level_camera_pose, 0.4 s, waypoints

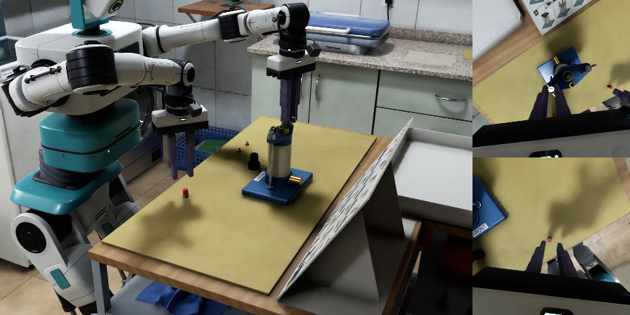R -132 634 1268, 0 100 0, -93 0 -37, 30. L 140 522 1368, 0 100 0, -76 0 -65, 16. Base. Camera 713, 0 42 91, 100 -1 0
R467659567500600500407500463030 L535631592500600500424500435016 B500500500

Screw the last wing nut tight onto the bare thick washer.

R467659567500600500407500463029 L535631592500600500424500436046
